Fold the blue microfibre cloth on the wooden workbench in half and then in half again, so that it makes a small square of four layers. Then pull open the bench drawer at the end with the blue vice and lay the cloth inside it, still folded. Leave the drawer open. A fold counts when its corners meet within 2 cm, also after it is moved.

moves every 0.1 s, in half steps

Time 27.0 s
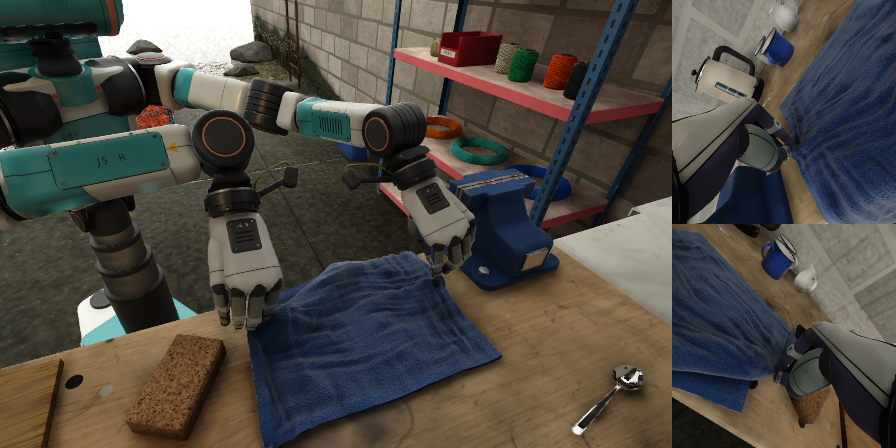C535 R477590325493599490542494410000t513539622i521548619m502551625r488548619l472550606e391547324 L540590349527596502466508594000t514455620i522447621m503450622r487448619l472446607e467556431

Lt500511502i501492502m500491502r500491501l499492501
Lt500524502i501480503m498478502r500478501l499481501
Lt500529502i500478503m500473502r500475500l499478500
Lt500522500i499482501m501482499r501482499
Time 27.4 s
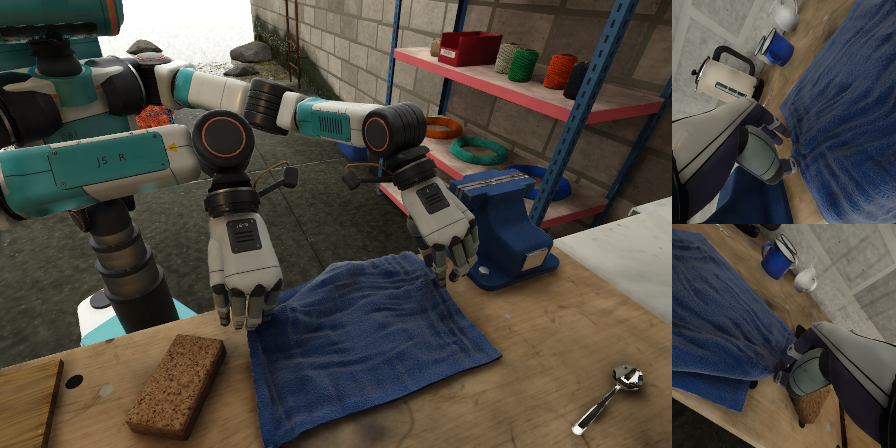C535 R477590325493599490542494410000t513539622i521548619m502551625r488548619l472550606e391547324 L540590349527596502466508594036t514479622i523428624m502427625r487426620l471427608e467556431

Li499488499m502488498r500491499l501489499
Lr500495499l502495499
Lt500501500i499497499
Lm500499500l500497499
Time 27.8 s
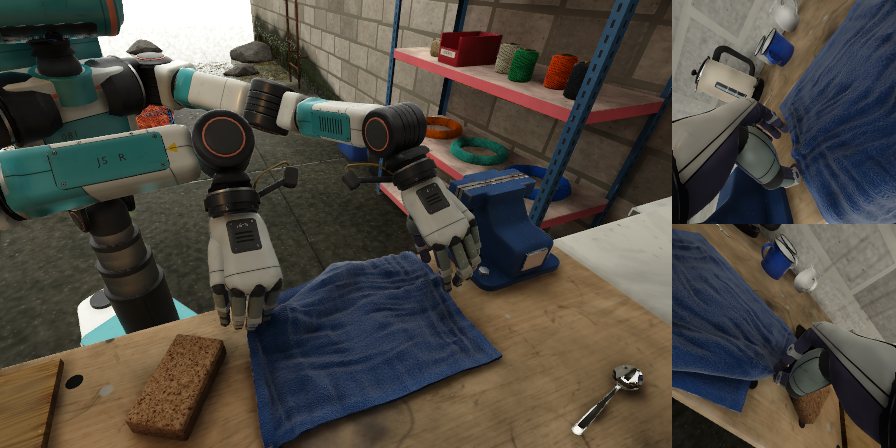C535 R477590325493599490542494410000t513539622i521548619m502551625r488548619l472550606e391547324 L540590349527596502466508594051t514486622i522419623m504420623r487419619l473420607e467556431

Lt501499500
hold
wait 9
L499500501
L496506502500500506500
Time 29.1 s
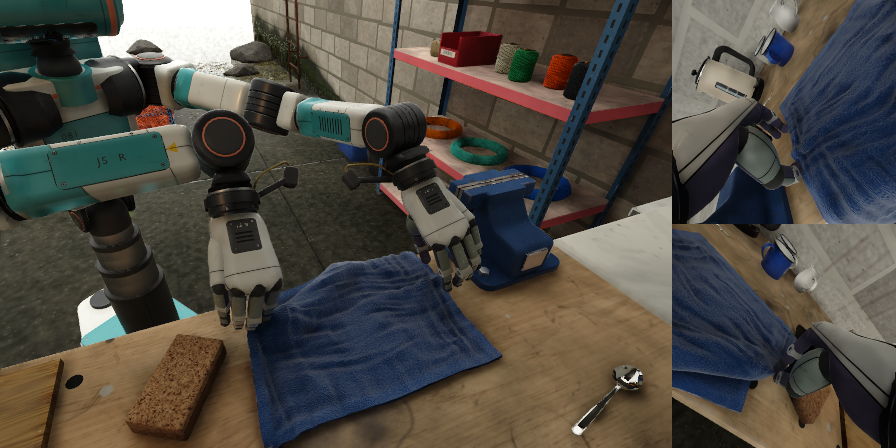C535 R477590325493599491542494410000t513539622i521548619m502551625r488548619l472550606e391547324 L540591349527596502466508594050t515485622i521420623m504420623r487419619l472418606e467556432

L496512502500500508500
L494518500499500507500
L496522502499500504500
L499522501
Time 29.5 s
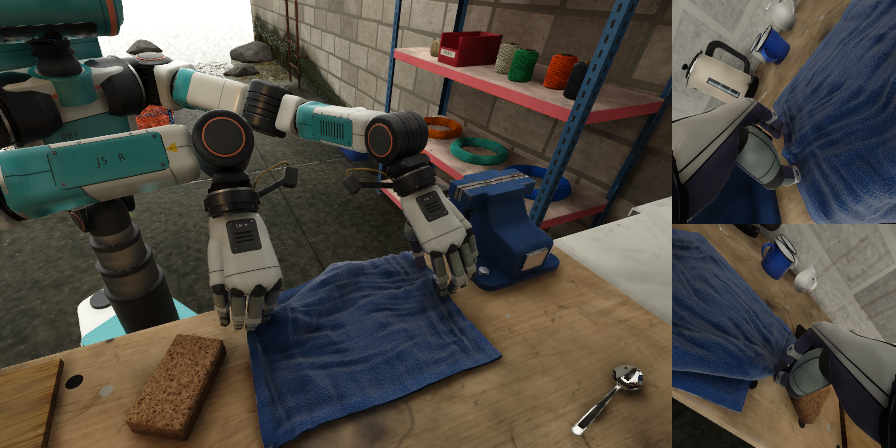C535 R477590325493599490542494410000t513539622i521548619m502551625r488548619l472550606e391547324 L539595350522598502466506594050t515485622i521420623m504420623r487419619l472418606e466557430

L500518500
hold
L500506500
Lt501501501
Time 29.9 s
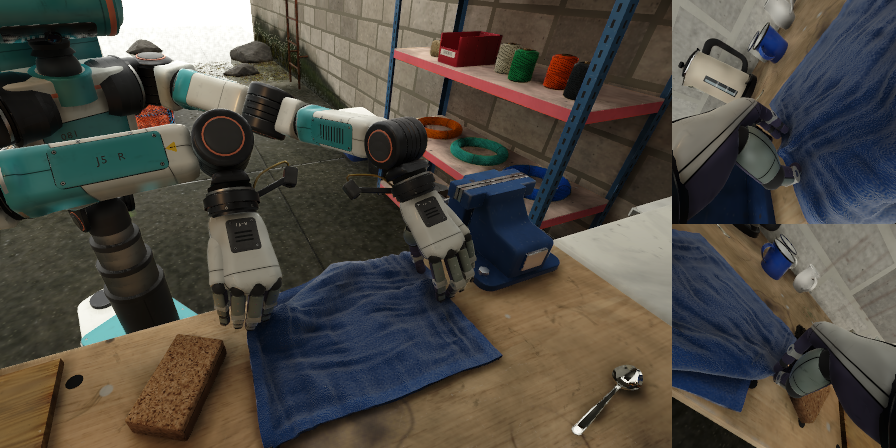C535 R476590325493599490542494410000t513539622i521548619m502551625r488548619l472550606e391547324 L539596350522598502466506594050t514485621i521420623m504420623r487419619l472418606e466558430

L500506500
hold
Lt502500501
Lt503500501
hold
L501508501
Lt503501500
L501510501
Lt504501500
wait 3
Lt505501501
hold
hold
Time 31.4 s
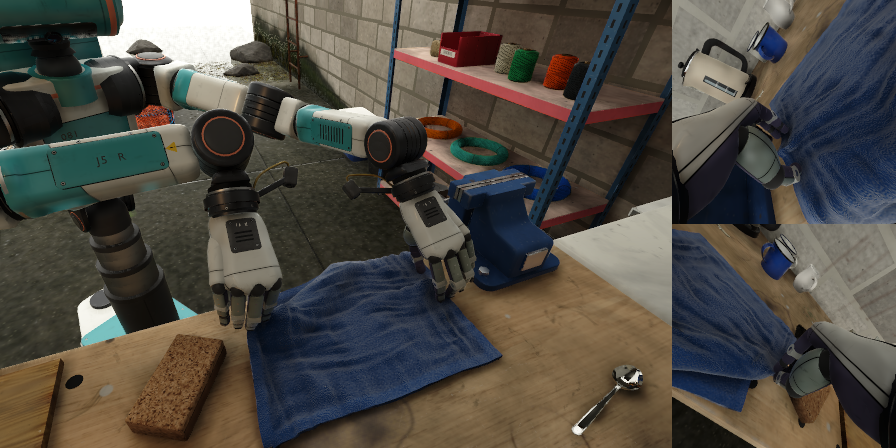C535 R476590325493599490542494410000t513539622i521548619m502551625r488548619l472550606e391547324 L539596350522598502466506594050t514484622i521420623m504420623r487419619l472418606e466558430

Lt502499500i500504500m500503500r500502500l501513502
Lt501497500i500506500m500505500r500505500l501516502
L500510500499500501500i500506500m500505500
Li500505500m500505500r500505500
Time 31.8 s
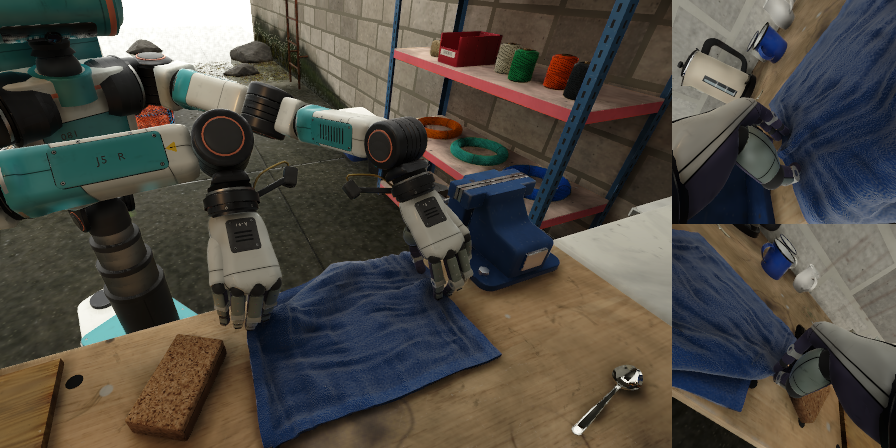C535 R476590325493599490542494410000t513539622i521548619m502551625r488548619l472550606e391547324 L539597350521598502466506594044t513484621i521425623m504424623r487423619l473433608e466558430

L503508500t502497500i500504500m500505500r500505500l500503500
Lt502496500i500504500m500505500l500505500
Lt502495500i500504500m500505500r500504500l500506500
Li500504500m500505500r500504500l500506500
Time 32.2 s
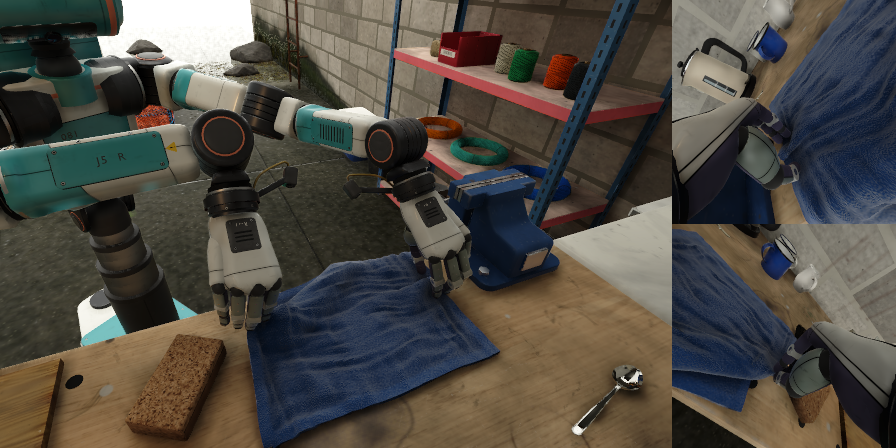C535 R476590325493599490542494410000t513539622i521548619m502551625r488548619l472550606e391547324 L539597350521598502466506594038t513482621i521429623m504430623r487428619l473438608e465557429

Lt502495500i500504500m500505500r500504500l500507499
Lt502495500i500504500m500505500r500504500l500507499
Lt502494500i500505500m500505500r500504500
Li500505500m500505500r500504500l500502500
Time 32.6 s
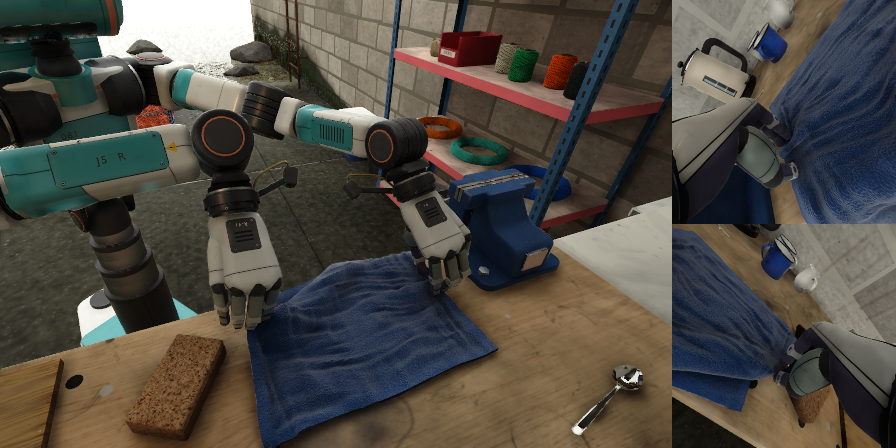C535 R476590325493599490542494410000t513539622i521548619m502551625r488548619l472550606e391547324 L539597350521598502466506594029t513479621i521434623m504436623r487433619l473446607e466557429

Lt502494501i500505500m500505500r500504500l500501500
Lt502494500i500506499m500505500r500504500l500502500
Lt502494500i500506499m500505500r500504500l500504499
Lt502493500m500505500r500504500l500504499
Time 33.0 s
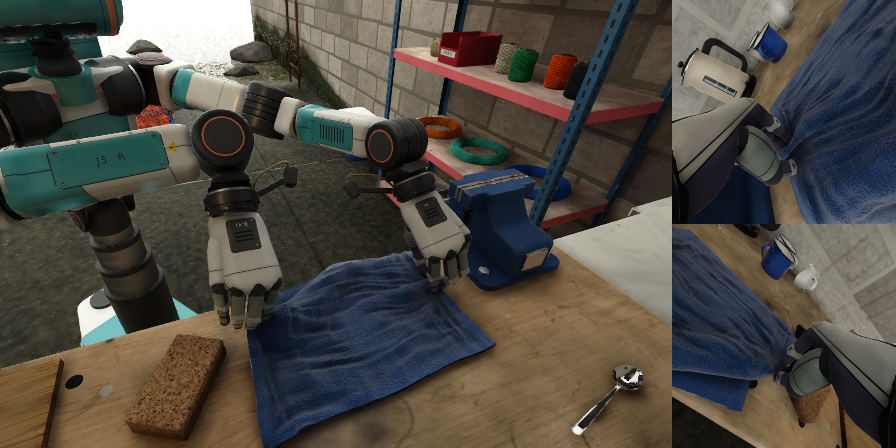C535 R476590325493599490542494410000t513539622i521548619m502551625r488548619l472550606e391547324 L539597350521598502466506594019t513475622i521440622m504442623r487438619l472448606e466557429

Lt502494500m500505500r500504500
Lt502494500i500504499m500505500r500504500
Lt502493500i500505499m500505500r500504500
Lt501493500m500506500r500504500
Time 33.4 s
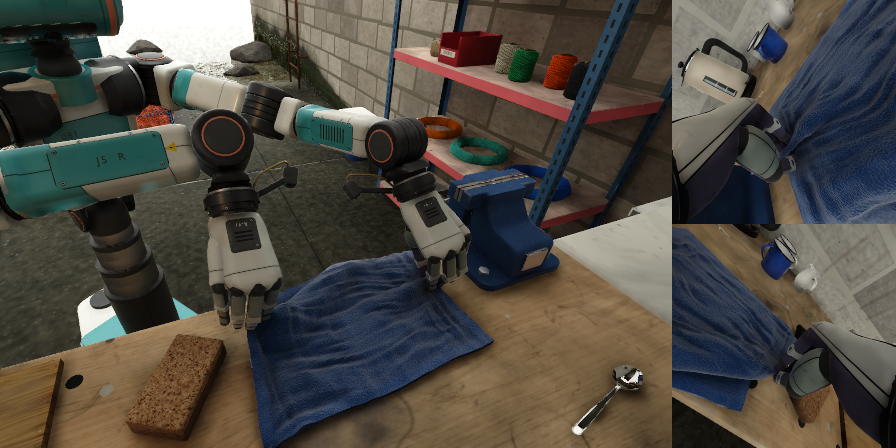C535 R476590325493599490542494410000t513539622i521548619m502551625r488548619l472550606e391547324 L539597350521598502466506594010t514471622i521444621m504448623r487443619l472450606e466557429

Lt501492500i500503499m500506500r500504500
Lt502498500i500504499r500504500
Lr500504500
Lt502499499i500502499r500504500
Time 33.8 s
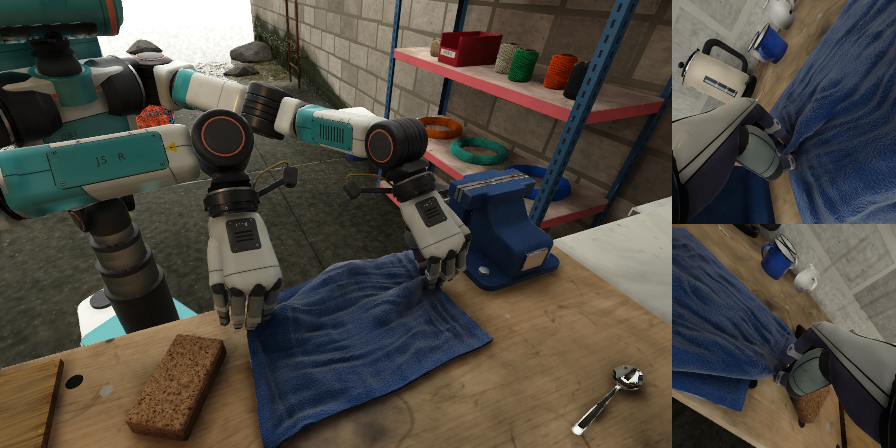C535 R476590325493599490542494410000t513539622i521548619m502551625r488548619l472550606e391547324 L539596349521598501466506594007t513470623i521447621m504450624r487448619l472450606e466557429

Li500504499r500505500
Li500504499
R500500500 Li500504499
Lt503484496i499505498m501505497
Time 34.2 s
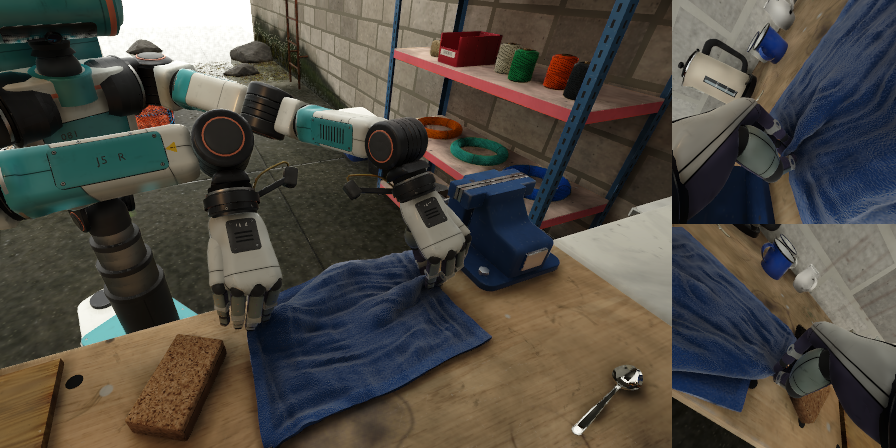C535 R476590325493599490542494410000t513539622i521548619m502551625r488548619l472550606e391547324 L539597349521598501466506594006t513471622i521449620m504451624r487452619l472450606e466557429

Lt505470489i499512495m501509495
Lt507458479i498518491m502513492
Lt507460478i498519491m501514492
Lt507460477i496520490m502514492
L501508501i497521489
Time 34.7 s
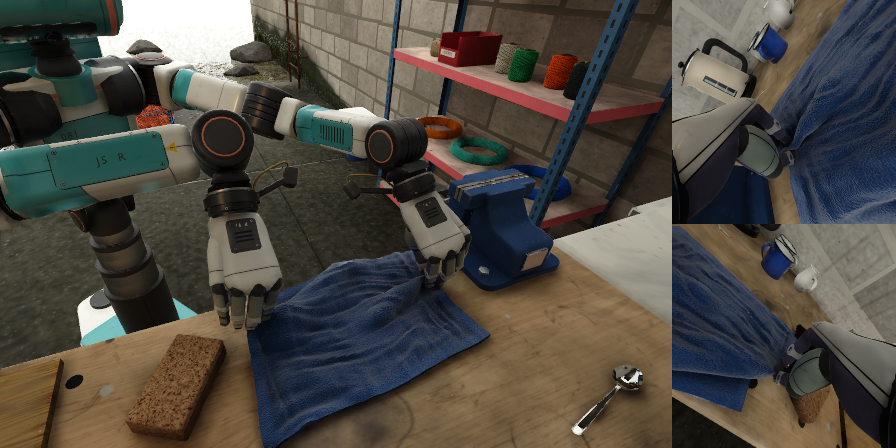C535 R476590325493599490542494410000t513539622i521548619m502551625r488548619l472550606e391547324 L539597349521598501466506594001t514465621i521448620m504450624r487452619l472450606e466558429

hold
hold
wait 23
R501496501 L500496503
R500490503 L500482503
